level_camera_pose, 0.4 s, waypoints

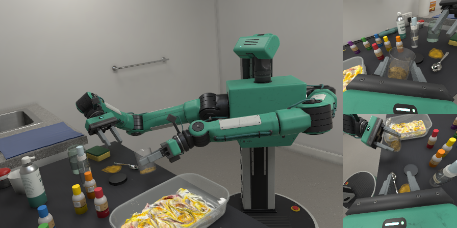R -254 365 903, 52 63 -57, -73 -1 -68, 38. L -132 393 783, -93 28 -23, -13 34 93, 57. Camera 480, -3 29 96, 99 10 0
R437591476552563443427499432038 L467598446407528477487534593057

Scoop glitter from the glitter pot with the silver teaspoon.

R435608486561564453440499420033 L470596445410535473497557582040
